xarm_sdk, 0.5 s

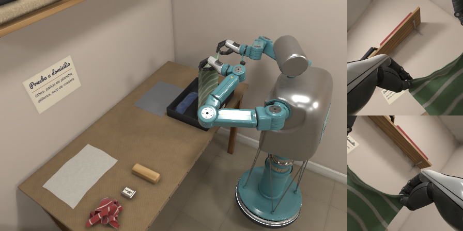R 525 -103 1219, 77 0 -63, 63 0 77, 0, tips 16 41 122, 22 53 124, 4 53 124. L 526 103 1218, 77 -1 -63, -63 0 -77, 0, tips 15 -39 125, 24 -51 126, 4 -49 126. Base. Camera -51 1199 2006, 43 -60 -68, -84 -55 -6
right.set_servo_cartesian([525.2, -103.0, 1218.8, 129.3, 0.0, 89.8])
right.set_gripper_position(0)
right.move_thumb(15.7, 41.4, 122.5)
right.move_index(21.5, 53.3, 124.1)
right.move_middle(4.3, 52.8, 123.7)
left.set_servo_cartesian([526.2, 102.8, 1218.5, -129.3, -0.2, -90.3])
left.set_gripper_position(0)
left.move_thumb(15.5, -39.5, 125.2)
left.move_index(23.7, -50.6, 125.8)
left.move_middle(4.3, -48.7, 125.5)
base.move(0.0, 0.0, 0.0)

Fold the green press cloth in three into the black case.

right.set_servo_cartesian([499.8, -104.6, 1178.3, 134.8, 0.1, 89.8])
right.move_thumb(16.4, 49.2, 119.5)
right.move_index(20.9, 48.6, 122.2)
right.move_middle(4.3, 52.9, 123.4)
left.set_servo_cartesian([499.7, 103.5, 1178.3, -134.9, 0.0, -89.9])
left.move_thumb(16.4, -56.8, 118.8)
left.move_index(20.4, -39.0, 121.1)
left.move_middle(4.6, -44.0, 123.1)
base.move(0.0, 0.2, 0.0)
